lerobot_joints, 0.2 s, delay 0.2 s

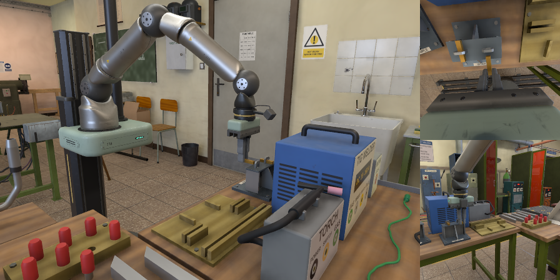R joints -10 49 3 78 -3 53 14, 646 130 99, 0 0 -100, 0 -100 0, 8. Torso joints 461. Camera 1088 -561 354, -62 75 -24, 77 64 1
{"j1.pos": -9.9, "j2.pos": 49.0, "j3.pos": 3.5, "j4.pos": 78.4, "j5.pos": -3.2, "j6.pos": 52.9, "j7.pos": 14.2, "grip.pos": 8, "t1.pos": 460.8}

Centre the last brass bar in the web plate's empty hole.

{"j1.pos": -9.8, "j2.pos": 50.1, "j3.pos": 3.4, "j4.pos": 77.0, "j5.pos": -3.2, "j6.pos": 53.1, "j7.pos": 14.1, "grip.pos": 0, "t1.pos": 460.8}
